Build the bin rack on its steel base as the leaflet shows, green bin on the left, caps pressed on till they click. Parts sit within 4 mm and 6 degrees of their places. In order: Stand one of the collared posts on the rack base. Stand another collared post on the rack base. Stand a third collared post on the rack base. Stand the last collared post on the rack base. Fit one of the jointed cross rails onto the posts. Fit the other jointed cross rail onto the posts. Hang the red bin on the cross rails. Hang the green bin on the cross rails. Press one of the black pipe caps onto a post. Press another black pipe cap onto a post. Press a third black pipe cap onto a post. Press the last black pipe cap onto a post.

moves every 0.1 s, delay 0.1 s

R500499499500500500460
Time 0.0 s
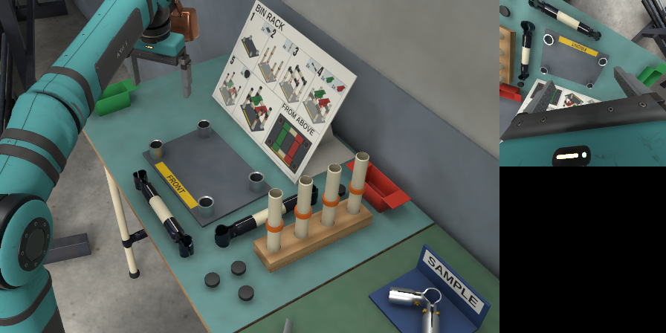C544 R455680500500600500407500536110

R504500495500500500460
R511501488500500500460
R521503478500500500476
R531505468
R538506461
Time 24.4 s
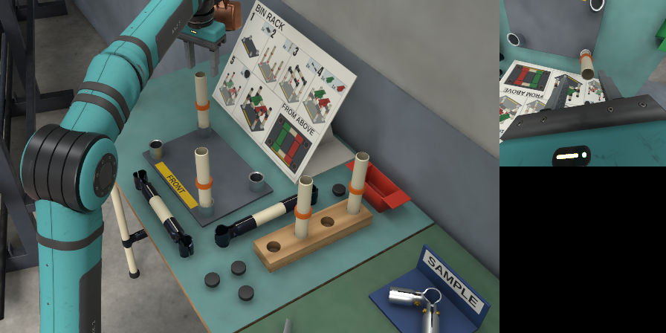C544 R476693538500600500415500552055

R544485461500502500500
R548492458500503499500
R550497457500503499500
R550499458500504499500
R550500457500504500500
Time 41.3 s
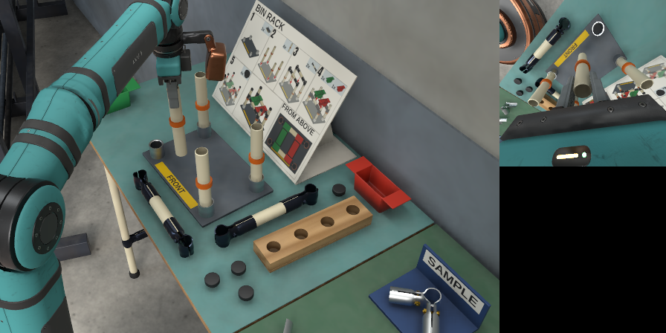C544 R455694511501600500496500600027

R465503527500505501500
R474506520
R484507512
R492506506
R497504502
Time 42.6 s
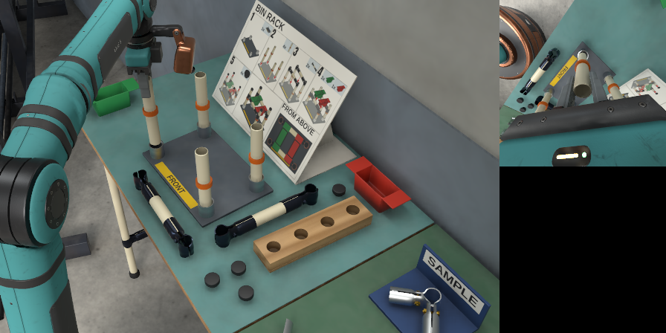C544 R442697522501600500502500600027

hold
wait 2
R500500499
R500503500501500500500
R500505500
R500506500
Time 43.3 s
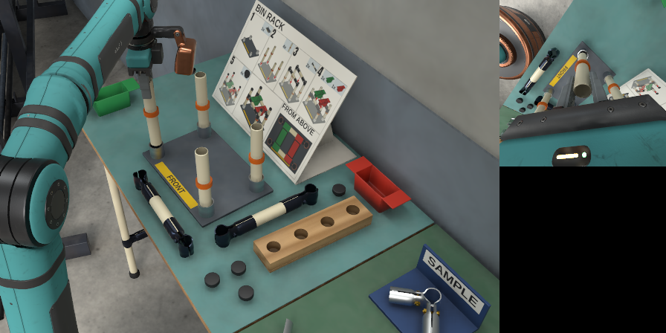C544 R442699522501600500502500600027

R500505499
R500505499
R500505498
R501506499
R500506499
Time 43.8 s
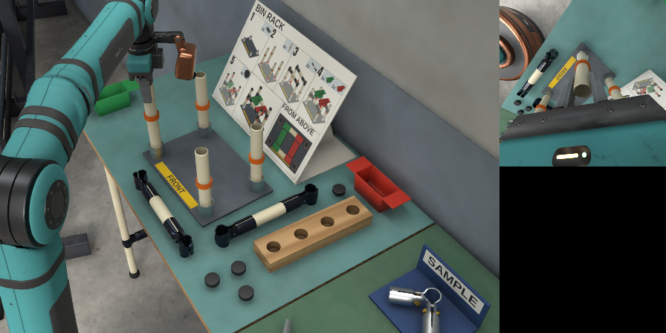C544 R442702522500600501502499600027

R500506499
R500506499
R500505498
R500505498
R500505499
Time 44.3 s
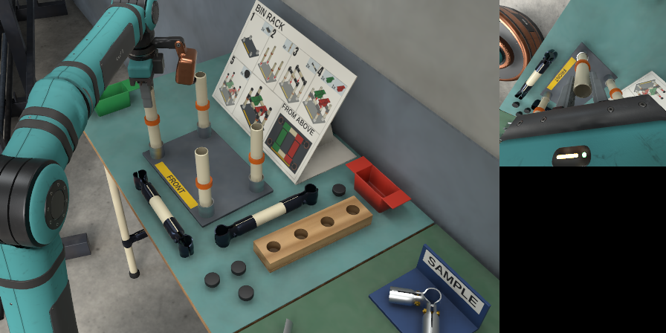C544 R442705522500600501502499600027

R501505499
R501506499
R500506499
R500505499
R500503499
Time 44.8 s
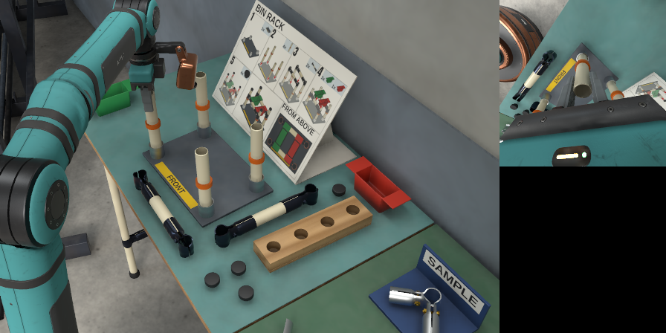C544 R442708522501600501502499600027

hold
hold
R500499499500500500514
hold
hold
hold
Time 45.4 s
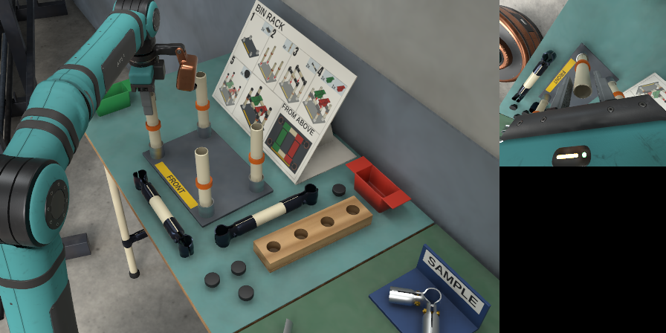C544 R442708522500600501502499600041

R500497499
R500488499
R500476498
R500461497500501500500
R499451496500502500515
